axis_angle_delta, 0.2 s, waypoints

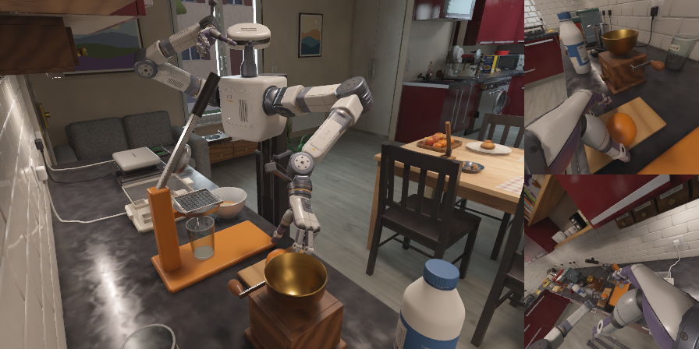R 310 110 529, 5 92 -38, 99 -9 -8, 96, tips 15 -12 123, 21 106 124, 4 106 125, -13 107 122, -28 104 102. L 588 586 52, 46 -18 -87, -40 -91 -2, 94, tips 15 8 124, 24 -102 126, 7 -101 125, -10 -40 66, -21 -39 59. Base. Camera 1092 946 516, -70 -60 -39, -64 77 -3

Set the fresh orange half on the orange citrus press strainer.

right position: -0.1 0.0 0.0; rotation: 0.44 -0.45 0.77 0.1
left position: 0.7 -0.4 -1.5; rotation: 0.32 -0.69 0.65 0.1; gripper: 9.4; thumb: 0.0 0.0 0.0; index: 0.0 0.0 0.0; middle: 0.0 0.0 0.0; ring: 0.0 0.1 0.0; little: 0.0 0.0 0.0
